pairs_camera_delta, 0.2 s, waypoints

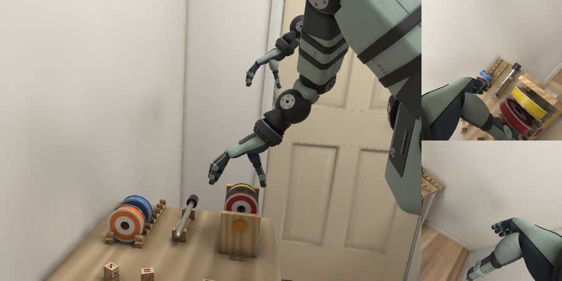R 169 -180 978, -5 97 25, -93 -14 34, 81, tips 13 -10 103, 18 89 104, 3 90 105, -11 90 102. L 60 91 674, -6 97 23, 99 9 -12, 81, tips 13 16 101, 18 -92 103, 3 -95 102, -10 -95 99. Base. Camera 1186, 5 -97 -25

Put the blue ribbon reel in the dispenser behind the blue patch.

R: position x=+0 y=+0 z=+0 | L: position x=-43 y=-16 z=-2 rotation rx=-0.1 ry=+0.0 rz=-0.2 thumb thumb_x=+0 thumb_y=+1 thumb_z=+0 index index_x=+0 index_y=-4 index_z=-2 middle middle_x=+0 middle_y=+0 middle_z=+0 ring ring_x=+0 ring_y=+0 ring_z=+0 | base forward=+0 left=+0 turn_left=+0.0
